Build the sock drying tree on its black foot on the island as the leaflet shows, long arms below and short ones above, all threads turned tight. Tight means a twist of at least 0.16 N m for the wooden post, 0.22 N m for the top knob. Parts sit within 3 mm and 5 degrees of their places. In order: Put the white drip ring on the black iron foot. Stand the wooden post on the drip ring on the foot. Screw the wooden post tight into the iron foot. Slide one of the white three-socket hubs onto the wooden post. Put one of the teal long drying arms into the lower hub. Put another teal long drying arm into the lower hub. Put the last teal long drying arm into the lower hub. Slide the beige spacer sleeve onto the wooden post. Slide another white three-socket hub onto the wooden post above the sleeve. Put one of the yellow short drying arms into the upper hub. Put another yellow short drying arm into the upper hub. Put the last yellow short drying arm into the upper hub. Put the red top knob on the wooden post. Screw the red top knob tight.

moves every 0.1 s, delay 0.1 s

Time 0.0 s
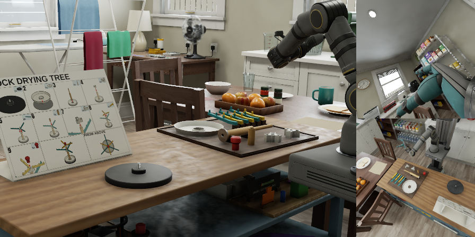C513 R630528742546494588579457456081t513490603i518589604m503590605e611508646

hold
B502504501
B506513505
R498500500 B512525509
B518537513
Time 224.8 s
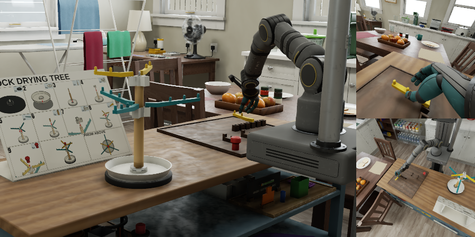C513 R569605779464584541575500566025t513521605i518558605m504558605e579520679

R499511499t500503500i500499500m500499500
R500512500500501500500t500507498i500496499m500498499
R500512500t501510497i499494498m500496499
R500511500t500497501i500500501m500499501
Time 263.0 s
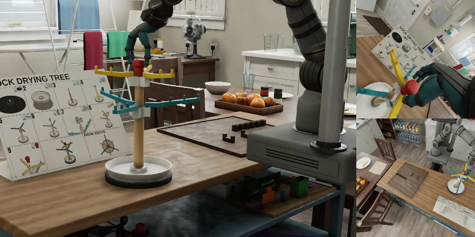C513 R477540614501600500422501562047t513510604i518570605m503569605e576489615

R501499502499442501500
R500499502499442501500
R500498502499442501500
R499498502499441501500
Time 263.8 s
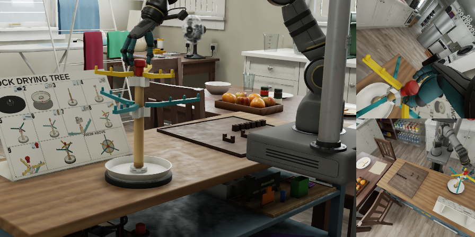C513 R478540613500600501433501426047t512510604i518570606m503569605e571491631

R501499502499482500500
hold
hold
hold
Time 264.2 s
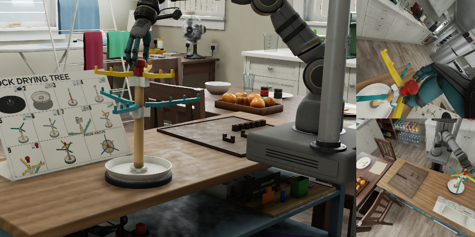C513 R478540614500600500458500409047t512510604i518570606m503569605e564497634

Rt500503500i500498500m501497500
Rt500505500i500496500m501495500
Rt500505500i500495500m500495500
Rt500504500i500495500m500495500
Rt500504500i500494500m500495500
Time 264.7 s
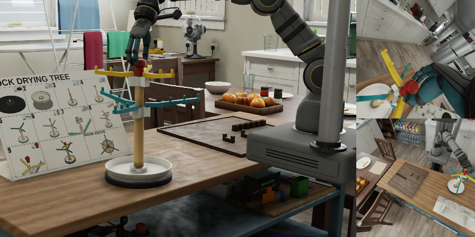C513 R478540614500600500458500409039t513513604i518566606m504565605e564497634

R501499501500502500500t500504500i500494500m500495500
R501499501500507500500t500504500i500494500m500494500
R500499501500515500500t500499500i500494500m500494500
R500500501500529500500t500502499i500498499m500499499
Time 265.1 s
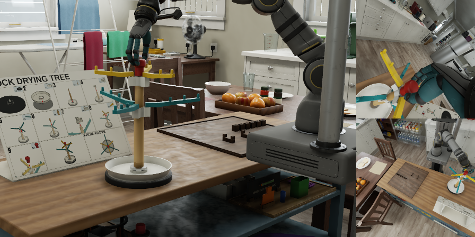C513 R478540614500600500455500411030t512517605i518560606m504559606e565496634

R500500501500542500500t501508499i499496499m500499499
R501500501500549500500t502514497i499494498m500498498
R501499501500551500500i499493498m500496499
R500499501500550500500t503513498i499491498m500495499
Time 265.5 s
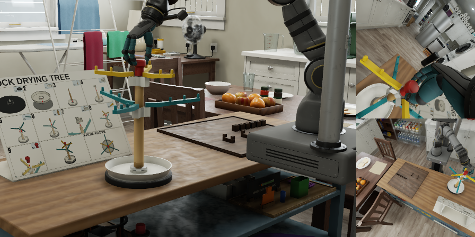C513 R478540614501600500419500441028t512518604i518558605m503559605e575489629

R500499501500550501500
R500499501500550501500
R500499501501550500500i500491498
R499500501501550500500
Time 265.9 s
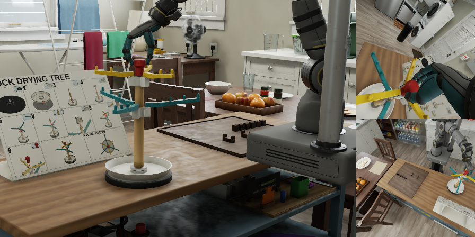C513 R477540614500600499400500502028t512518604i518559606m503559606e582486623

R499500501501551500500
R500500501501552500500e477515473
R500500501501552500500
R500500501501552500500
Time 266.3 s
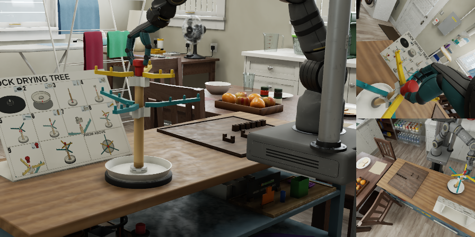C513 R477540614500600499422501563027t512518605i518558606m503558606e576489615

R500500501501550500500
R501500500501540499500
R501500500501528499500
R501500501500515499500
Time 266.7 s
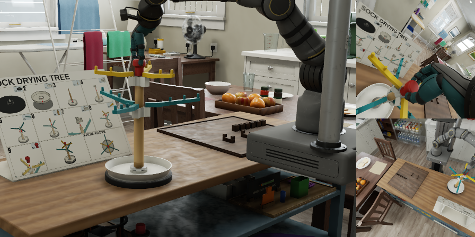C513 R477540614499600500474500597027t512518605i518558606m503558606e563500607

hold
hold
hold
hold
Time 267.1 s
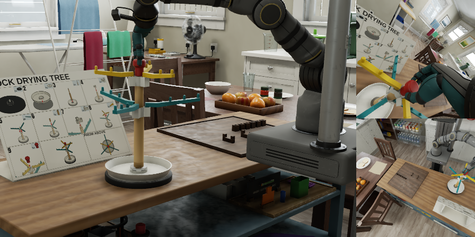C513 R477540614500600500487500599027t512518605i518558606m503558606e559504606

hold
R500500500
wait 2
Rt502509498i499494498m500496498
Rt501503500i500498500m500499500
Rt500499500i500501500m500501500
R501500500500498500500t500498500i500501500m500501500
R501500500500492500500t500498500i500501500m500502500
R501500500500482500500t500497500i500502500m500502500
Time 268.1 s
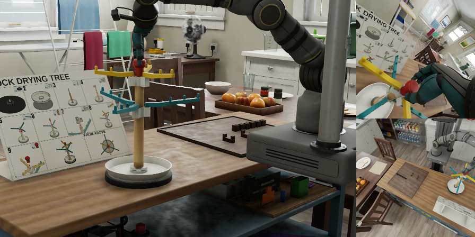C513 R477540614500600500486500599031t512517605i518560606m503560606e559504606

R500499501500467500500t500495500i500506500m500506500
R500499501500453500500t501493500i500510499m500510499
R501499501499445500500t501495500i500507500m500507500
R502499501499442501500i500503500m500503500
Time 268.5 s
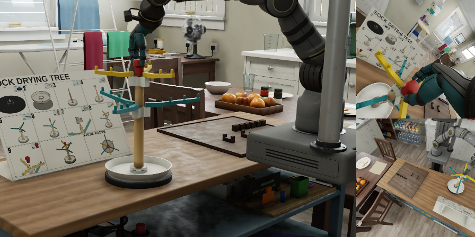C513 R477540614501600500450500587042t512512605i518567606m503567606e569495609

R501499501499441501500
R501499501500442501500
R501499501500442501500
R501498502499442501500
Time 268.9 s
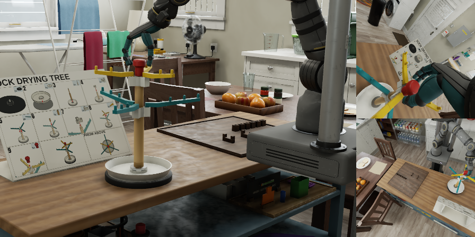C513 R477540613501600500404501528048t512509605i518570606m503570606e580487619

R500498503499442501500
R500498503499442500500
R500498502499441500500
R500498502498443500500
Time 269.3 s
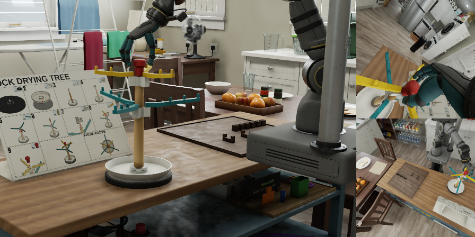C513 R478540613501600501410501456048t512509605i518570606m503570606e578488627

R500499502498453500500
R500500503498467500500
R501500502499482500500
R501499502499493500500
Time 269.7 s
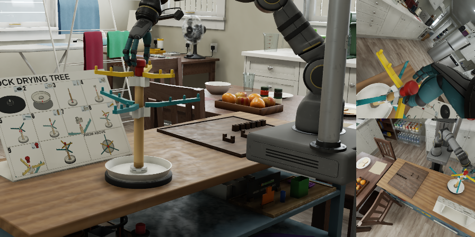C513 R477540613500600501453500412048t512509605i518570606m503570606e565495634

hold
R501499501
hold
Rt500503500i500498500m500497500
Rt500506500i500495500m500495500
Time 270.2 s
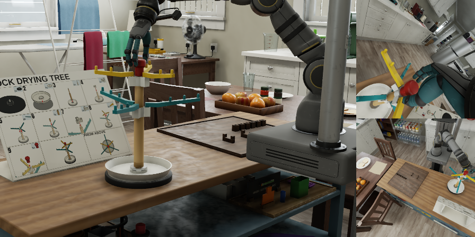C513 R478540614500600500458500409048t512509605i518570606m503570606e564497634

R501499501500501500500m500495500
Rt500505500i500495500m500494500
Rt500504500i500494500m500494500
Rt500504500i500494500m500494500
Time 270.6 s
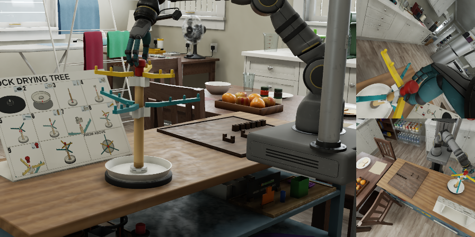C513 R478540614500600500458500409037t512515605i518565606m503564606e564497634

R500499501500501500500t500499500i500494500m500494500
R500499501500507500500i500494500m500494500
R500499501500515500500t500501500i500498500m500499500
R501500501500529500500t501508499i499497499m500499499
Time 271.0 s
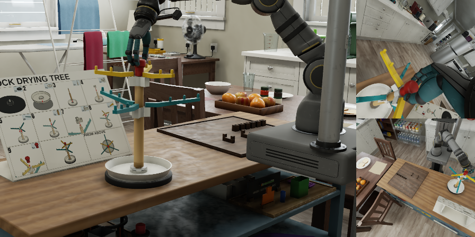C513 R477540613500600500455500411031t512515605i518558606m503557606e565496634

R501500502500542500500t501513497i499495498m501498498
R501500501500549500500t502515497i499493498m501496498
R500499501500551500500m500495498
R500499501500550500500i500492498
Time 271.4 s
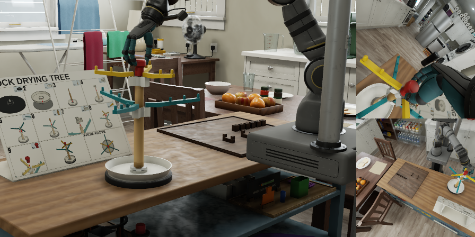C513 R478540614501600500419501441028t512517604i518558605m504558605e575489629

R500499501500550501500
R500499501501550501500
R500499500501550500500
R500499500501551500500
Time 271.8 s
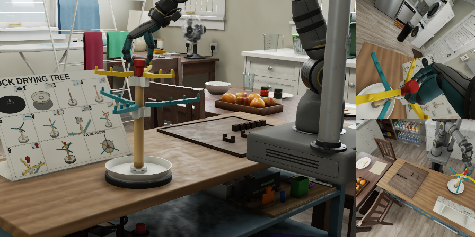C513 R477540614501600499400501502028t512518604i518558605m503558605e581486623

R500499501501551500500
R500499501501552501500e477515473
R500499501501552500500
R500499501501552500500
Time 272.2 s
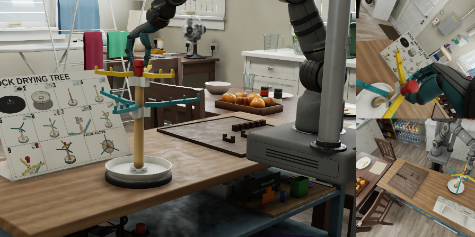C513 R477540614500600499422501563028t512518604i518558605m503558605e576489615

R500500501501549500500
R501500500501540500500
R501500500500529500500t504512498i499492498
R501500500500516499500
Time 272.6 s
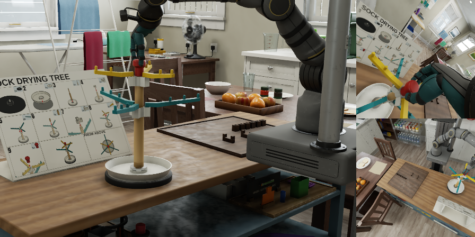C513 R477540614500600500474500596028t511518604i518558605m503558605e563500607

hold
hold
hold
Rt502509498i499494498m501496499
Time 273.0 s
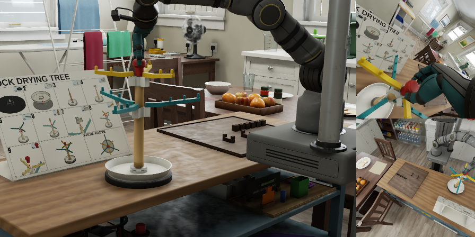C513 R477540614500600500487500599028t512518604i518558605m503558605e559504606

R500499500500499500500t501503500i500498500m500499500
Rt500499500i500501500m500501500
R501500500500498500500t500499500m500501500
R501500500500492499500t500498500i500501500m500502500
R501500500500482499500t500497500i500502500m500502500
